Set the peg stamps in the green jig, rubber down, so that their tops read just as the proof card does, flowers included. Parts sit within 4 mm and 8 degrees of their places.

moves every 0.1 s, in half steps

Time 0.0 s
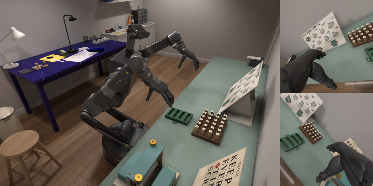C531 R520621427500600500596500470096t515488623i521606624m504606625r487607622l472604602e439625429 L578621524500600500404500529096t515512623i521394624m504394625r487393622l472396602e566592608

R500496502 L498498502
R497494504 L497494504
R495484503e496488501 L497484504e501500494
R495472503e489472504 L495472503498500498500e501496494
R495460503498500498500e481452507 L495460503e497488491
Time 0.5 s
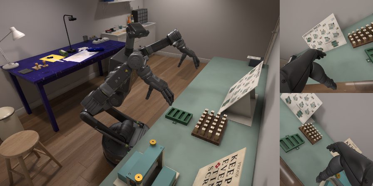C531 R519618427500600500596500470096t515488623i521606624m504606625r487607622l472604602e438622429 L578618524500600500404500529096t515512623i521394624m504394625r487393622l472396602e566591608

R495452505e476438508 L495454505e491476492
R497444506e472422511 L497446504e489472490
R499444504e471410513 L499442504e488468490
R500442502e471410513 L500442502e487464492
R500446502e476418512 L498446502e487460494
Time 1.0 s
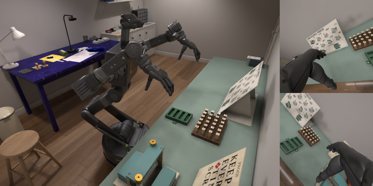C531 R519604427501600500596499471096t515488623i521606624m504606625r487607622l472604602e431601432 L577604524501600500404501529096t515512623i521394624m504394625r487393622l472396602e564584606

R500448502e480424511 L498452502e487462494
R500450502e482428509 L500452502e489464494
R500452502e484432510 L499454504e488464496
R500452502e487436508 L500454502e488462496
R500452502e488436508 L500454502e489462494
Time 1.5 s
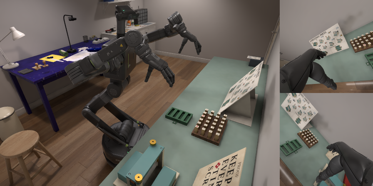C531 R519594427501600500596499470096t515488623i521606624m504606625r487607622l472604602e427583435 L577594524501600500404501529096t515512623i521394624m504394625r487393622l472396602e561575606

R502454502e491440507 L500456502e491466494
R502458502e491444505 L499456504e491466494
R502454502e491442505 L502456502e491464494
R500452502e493440505 L502454502e491462494
R500452502e493442505 L502454502e493464493
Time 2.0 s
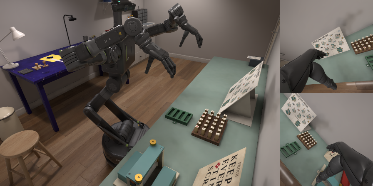C531 R519582427501600500596499471096t515488623i521606624m504606625r487607622l472604602e425567437 L578582524501600500404501529096t515512623i521394624m504394625r487393622l472396602e559566605

R500450502e495440505 L499452504e493464493
R502452502500500500500e497442504 L500454502e493464493
R501452504e497444504 L502454502e493464491
R501454504e498448502 L502456502e495466491
R502452502500500500500e498448502 L502454502e496466489
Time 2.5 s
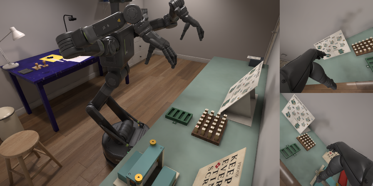C531 R519571427500600500596500471096t515488623i521606624m504606625r487607622l472604602e424552438 L578571524501600500404501529096t515512623i521394624m504394625r487393622l472396602e557558604

R500452502e498448502 L500454502500500502500e496468489
R500458502e498454500 L500458502e498472488
R500464502e498462498 L499466504e500478490
R500476502e499474496 L499476504e502488490
R500486502e500488498 L499488504e500502488
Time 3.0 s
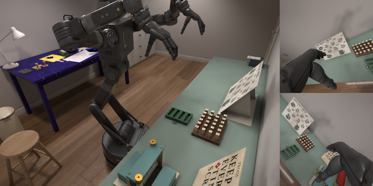C531 R519563427500600500596500470096t515488623i521606624m504606625r487607622l472604602e423542438 L578563524500600500404500529096t515512623i521394624m504394625r487393622l472396602e557552602

L500494502e500506490
hold
hold
hold
hold
R499496504 B500500497
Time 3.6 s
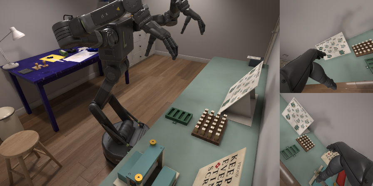C531 R520562427500600500596500471096t515488623i521606624m504606625r487607622l472604602e423541438 L578562524500600500404500529096t515512623i521394624m504394625r487393622l472396602e557553601

B501501491
B502502481
B503502472
B503502463
B504503456
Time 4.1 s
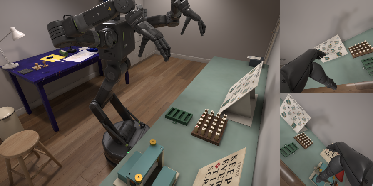C531 R512562424500600500594500465096t515488623i521606624m504606625r487607622l472604602e415541442 L577562517500600500406500535096t515512623i521394624m504394625r487393622l472396602e561553594

B505504448
B506504440
B506505433
B507505428
B507505424
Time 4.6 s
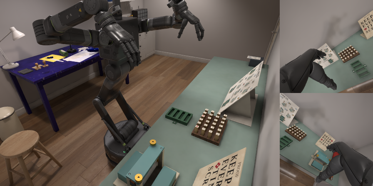C531 R480562417500600500582500443096t515488623i521606624m504606625r487607622l472604602e391541456 L565562492500600500417500556096t515512623i521394624m504394625r487393622l472396602e568553572

B507505421
B508506418
B508506417
B508506414
B508506415
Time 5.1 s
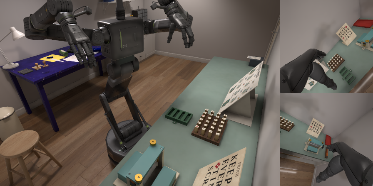C531 R440562418500600500562500421096t515488623i521606624m504606625r487607622l472604602e366541482 L543562465500600500438500578096t515512623i521394624m504394625r487393622l472396602e569553541

B508506417
B508506419
B508505422
B507505426
B506505431
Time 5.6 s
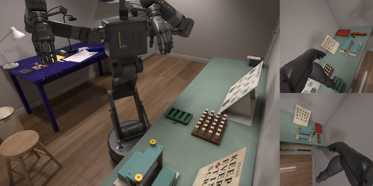C531 R403562432500600500537500407096t515488623i521606624m504606625r487607622l472604602e351541514 L515562447500600500463500593096t515512623i521394624m504394625r487393622l472396602e562553511

B506505437
B506504443
B505503450
B504503459
R502498502 B503503467
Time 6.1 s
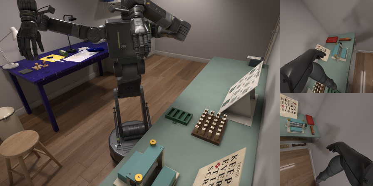C531 R380562447500600500518500402096t515488623i521606624m504606625r487607622l472604602e346541538 L494562439500600500482500598096t515512623i521394624m504394625r487393622l472396602e552553493

B502502476
B501501485
hold
hold
hold
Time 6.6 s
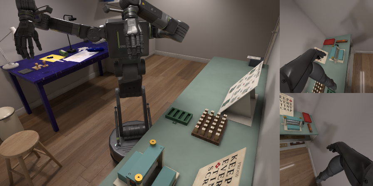C531 R375562451500600500513500401096t515488623i521606624m504606625r487607622l472604602e345541544 L488562438500600500487500599096t515512623i521394624m504394625r487393622l472396602e549553489

hold
Lm500501500
Li498500500m500515500r500508501l500501501
Li496500500m500547485r500538496l502520507
Li495500500m501555465r502563471l505552498
Lm502542453r502554450l507562471
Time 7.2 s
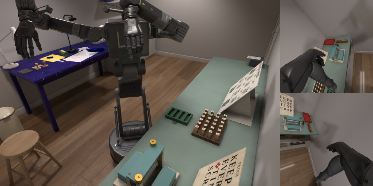C531 R375562451500600500513500401096t515488623i521606624m504606625r487607622l472604602e345541544 L488562438500600500487500599080t515512623i517394624m504439610r487434616l474420609e549553489

Li498500500m502517464r502526452l505541452
Lm501505483r501504473l502513464
Lm501501495l500499485
Ll501500498
L506500501t500495501i500505501m500500499r500500498l501500496
L512506500t500489501i500511501e508500501
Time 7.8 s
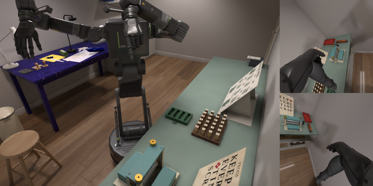C531 R375562451500600500513500401096t515488623i521606624m504606625r487607622l472604602e345541544 L488562438500600500487500599070t515511623i515396624m506456575r490460567l479461563e549553489

L529520497t500488501i500511501r500500499e531496507
L550540490t500487500i500512500l500500499e558494516
L574556484t500488500i500513500e576510521
L586568480t500487500i500513500e574532520
L591572479t500487500i500513500
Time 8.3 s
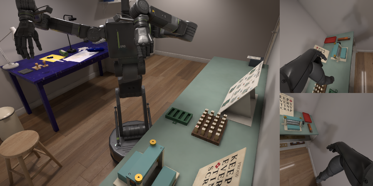C531 R375562451500600500513500401096t515488623i521606624m504606625r487607622l472604602e345541544 L501573435500600500487500599039t515491624i516417625m506456574r490460566l479461560e564555493

L591574479t500488500i500512500
L589574478t500490500i500512500
L588574480t500491500i500511500
L591574479t500491500i500504500
L591572479t500497500i500504500
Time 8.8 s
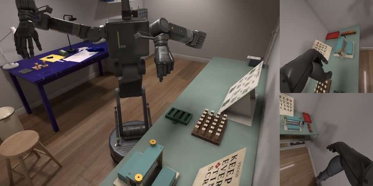C531 R375562451500600500513500401096t515488623i521606624m504606625r487607622l472604602e345541544 L522592429500600500487500599015t515475624i516433625m506456574r490460566l479461560e579568500

L593574479t500496500
L593574479t500497499i500504499
L593574479t501484495i502515495m500500498r500500498l500500498
L591574479t500497499i500503499m499500500r500501500l500500499
L591574479t501490497i501509497m500500498r500500498l500500499
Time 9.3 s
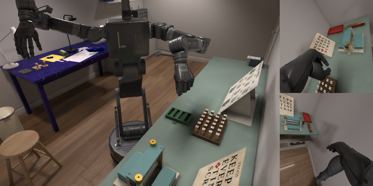C531 R375562451500600500513500401096t515488623i521606624m504606625r487607622l472604602e345541544 L545610423500600500487500599000t516464622i517444622m506456573r490460565l479461559e589578509

L591574479t499507503i498492503m500500501r500500501l500500501
L589572478t500499500i500500501m501500500r500499500l501500500
L591574479t499507502i498492502m500500502r500500502l501500501
L586570480i499496501m500500501r500500501
L582566481
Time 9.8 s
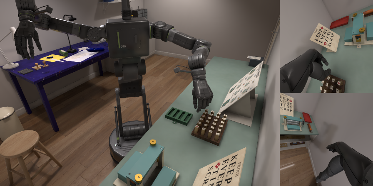C531 R375562451500600500513500401096t515488623i521606624m504606625r487607622l472604602e345541544 L567629417499600501487499599006t515468624i515438625m506456574r490460566l479461559e593585515

L563550486
L540532492i500499500
L519514497
hold
hold
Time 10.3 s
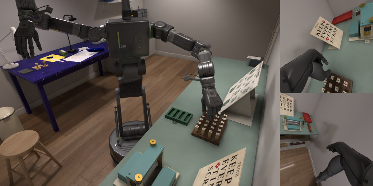C531 R375562451500600500513500401096t515488623i521606624m504606625r487607622l472604602e345541544 L576637415499600500487500599009t515470624i515436625m506456574r490460566l479461560e593588515

L502498502
hold
hold
L506502501500494500500
L512510502500486500500
L528530503500466500500e495506495
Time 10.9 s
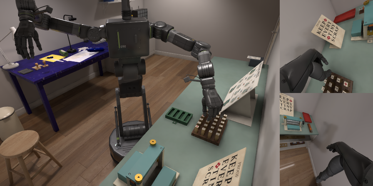C531 R375562451500600500513500401096t515488623i521606624m504606625r487607622l472604602e345541544 L577638415500600500481500598009t515470624i515436625m506456574r490460566l479461560e592588515

L544550501500448500500e489512494
L559566500500430500500
L563574500500422498500
L563572500498422498500
L555562501498432498500
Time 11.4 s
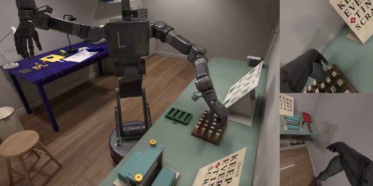C531 R375562451500600500513500401096t515488623i521606624m504606625r487607622l472604602e345541544 L591655415500600500429500571009t515470624i515436625m506456574r490460566l479461560e586593511

L540542503500450500500
L522522504500472500500
L510506502500488498500
hold
hold
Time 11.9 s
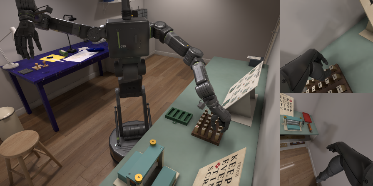C531 R375562451500600500513500401096t515488623i521606624m504606625r487607622l472604602e345541544 L595660415500600500417500556009t515470624i515436625m506456574r490460566l479461560e580596507

L502500502
hold
L502506500
L500518498500502502500
L498528498
L500532500
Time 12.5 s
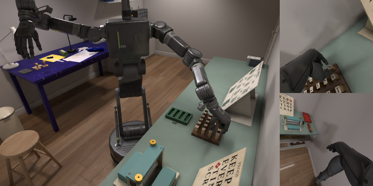C531 R375562451500600500513500401096t515488623i521606624m504606625r487607622l472604602e345541544 L595663414500600501418499557009t515470624i515436625m506456574r490460566l479461560e578597506

L502526500498500500500
L502520502
L502510502t500496500i500504500
hold
Lt500496500i500505500
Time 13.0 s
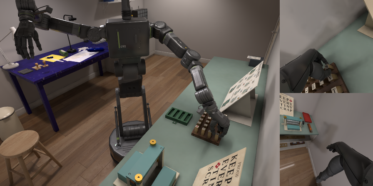C531 R375562451500600500513500401096t515488623i521606624m504606625r487607622l472604602e345541544 L595668414500600500418500557006t515468624i515438626m506456574r490460566l479461560e575599506

Lt500501500i500501500
Lt501496499i501505498m500500499r500500499
Lt501491498i502509497m500500497r500500497l500500498
Lt501488496i502511496
Lm500500497r500500497l501500497
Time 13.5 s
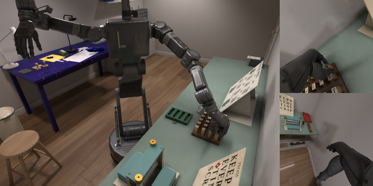C531 R375562451500600500513500401096t515488623i521606624m504606625r487607622l472604602e345541544 L595668414500600500418500557004t515467624i516440625m506456572r490460564l479461558e575599506

L502492502t501488497i501511497m500500497r500500497
L502482502t501489497m500500497r500500497l501499497
L502458502m500500497r500500497
L502430502e531468507
L499418506500510500500i502511496m500500497r500499497l500500498
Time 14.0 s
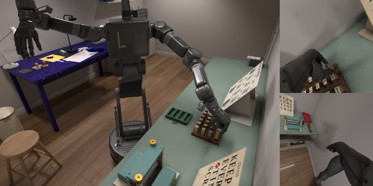C531 R375562451500600500513500401096t515488623i521606624m504606625r487607622l472604602e345541544 L595661414500600500418500557003t515466624i516440625m507456568r490460560l479460554e579596507

L495428515500526500500
L489454531500550502500
L480476545500578502500m500500497r499499498l500499498
L477492555502596502500
L474500560500604500500e566484578
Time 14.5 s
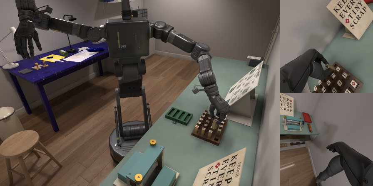C531 R375562451500600500513500401096t515488623i521606624m504606625r487607622l472604602e345541544 L592650420500600500446500584003t515466624i516440625m507456565r490459557l479460552e595592521

L474498557500602502500m500499499r500498499l500499499e552476565
L475500555500596502500e538478551
L476498549500592502500
L476500549500590502500
L478498549500590502500
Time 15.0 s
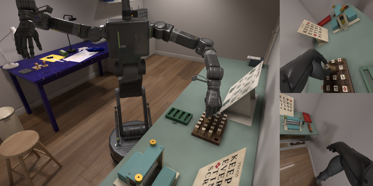C531 R375562451500600500513500401096t515488623i521606624m504606625r487607622l472604602e345541544 L585650435501600501532499595004t515466624i516440625m507455563r490457556l478458551e604588532

L475500551499596504500
L475500555502604502500
L470500558502610502500
L470500560502610502500
L468500559502610502500e475500457
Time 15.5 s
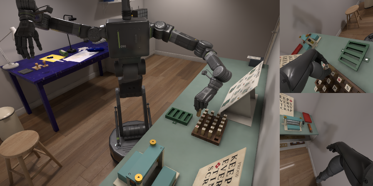C531 R375562451500600500513500401096t515488623i521606624m504606625r487607622l472604602e345541544 L579650448501600501593499537004t515466624i516440625m507455563r490457556l478458551e601592529

L468498559502610502500
L470498558502606500500
L472500556502602500500e476492462
L478508545502584500500
L487522530502556500500
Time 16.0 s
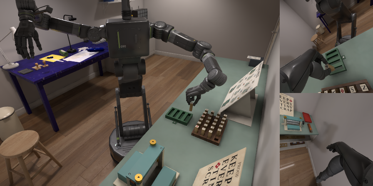C531 R375562451500600500513500401096t515488623i521606624m504606625r487607622l472604602e345541544 L572650460501600500591500460004t515466624i516440625m507455563r490457556l478458551e596590521

L496540522502530498500
L507550521502514498500
L511548520502504500500
L510532514
L507516507
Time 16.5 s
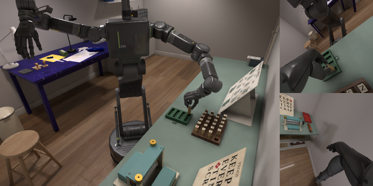C531 R375562451500600500513500401096t515488623i521606624m504606625r487607622l472604602e345541544 L572660466501600502582500442004t515466624i516440625m507455563r490457556l478458551e594594521

hold
hold
L500500502t502489496
hold
hold
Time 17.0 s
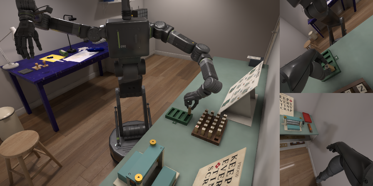C531 R375562451500600500513500401096t515488623i521606624m504606625r487607622l472604602e345541544 L572662466501600502582500443004t515466624i516441625m507455563r490457556l478458551e594595521

L501500504498496498500
L499504504498494498500
L499508504498494498500
L502510502
L504512503
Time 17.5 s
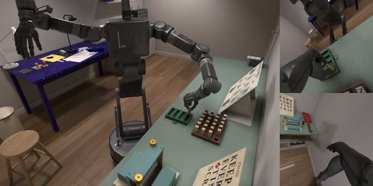C531 R375562451500600500513500401096t515488623i521606624m504606625r487607622l472604602e345541544 L572663467502600501584498445004t516466624i516441625m507455563r490457556l478458551e595595522

L504512503
L502512502
L502512502
L502510502
L502508502
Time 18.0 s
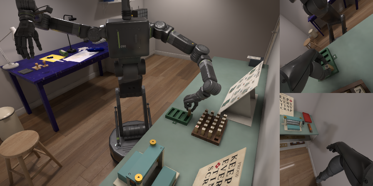C531 R375562451500600500513500401096t515488623i521606624m504606625r487607622l472604602e345541544 L573667467502600501584498445004t515466624i516441625m507455563r490457556l478458551e594596522

L502506502
L502504502
hold
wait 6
Lt501494499i501505499
Lt500499500i500501500
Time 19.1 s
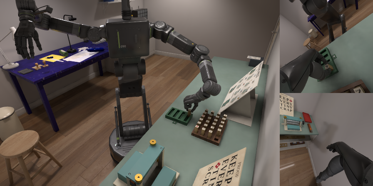C531 R375562451500600500513500401096t515488623i521606624m504606625r487607622l472604602e345541544 L573667467502600501584498445004t515467624i516440625m507455563r490457556l478458551e594597522

Lt500501500i500499500
Lt500502500i500499500
Li500498500
Lt500501500
hold
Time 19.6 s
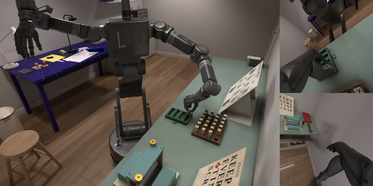C531 R375562451500600500513500401096t515488623i521606624m504606625r487607622l472604602e345541544 L573667467502600501584498445008t515469624i516438626m507455563r490457556l478458551e594597522

Li499499500m500500503r500501502l500501501
L502492502t500501500m500501507r500502506l501502506
L502480502m500501504r500502504l500501504
L507464495498494500500t500501500m500501506r500503504l500501503
L515452482498480502500i500499499m499500505r500502503l501502503e515474507
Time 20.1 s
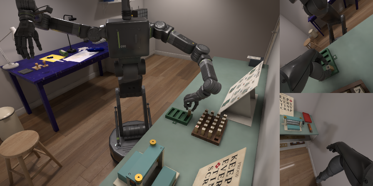C531 R375562451500600500513500401096t515488623i521606624m504606625r487607622l472604602e345541544 L573664467502600500584498446008t515470624i515436626m507456569r490460561l478460555e595596523

L534456465493456503500i500499500m499500505r500501503
L554472442489430506500r500500502
L569490426483410505500r500500502l500500501
L577498416481398503500m500500501
L578498412478392498500r500499501l500499501
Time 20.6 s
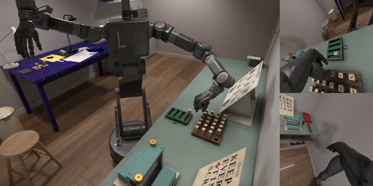C531 R375562451500600500513500401096t515488623i521606624m504606625r487607622l472604602e345541544 L586658452502600492600498503009t515470624i515435626m506456574r490461565l479462558e599593526

L578500410478390496500r500499501e518496527
L573502415479396492500l500499501
L568508420483406491500
L551512436485426491500
L532512457489452492500
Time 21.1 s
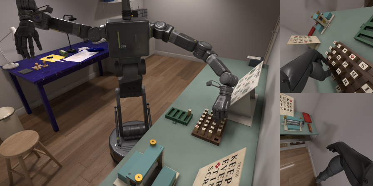C531 R375562451500600500513500401096t515488623i521606624m504606625r487607622l472604602e345541544 L604660432517597485566500575009t515470624i515435626m506456574r490460566l479461559e600593528

L513506480495476495500
L503502492
hold
hold
hold
hold
